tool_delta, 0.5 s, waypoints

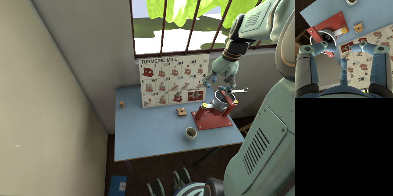R 308 418 421, -1 100 -1, -69 0 72, 41, tips 0 -29 133, 25 14 133, -25 15 133. Base. Camera 676, 0 77 64, 100 0 0

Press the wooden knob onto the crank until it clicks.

R605634567499500543501t500500500i500500500m499500500 B500500500
